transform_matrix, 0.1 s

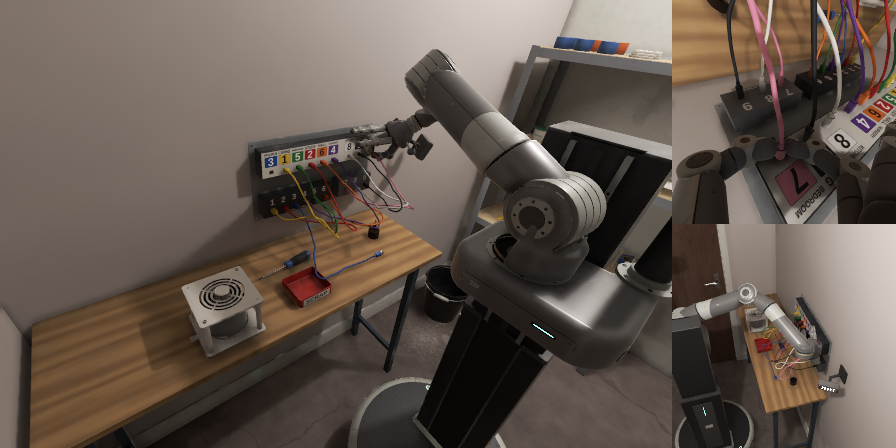R -175 -683 1122, 54 -49 -68, 80 5 60, 7, tips 0 -20 156, 30 125 156, 0 10 160, -30 126 156. Base. Camera 661 139 1562, -54 -64 -55, -79 61 7
matrix: 0.262 0.797 0.544 -0.175 0.868 0.052 -0.494 -0.683 -0.422 0.602 -0.678 1.122; gripper: 0.007; thumb: 0.000 -0.020 0.156; index: 0.030 0.125 0.156; middle: 0.000 0.010 0.160; ring: -0.030 0.126 0.156
base: 0.000 0.000 0.000

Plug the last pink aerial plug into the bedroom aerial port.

matrix: 0.262 0.797 0.544 -0.176 0.868 0.052 -0.494 -0.684 -0.422 0.602 -0.678 1.125; gripper: 0.010; thumb: 0.000 -0.022 0.156; index: 0.030 0.127 0.156; middle: 0.000 0.012 0.159
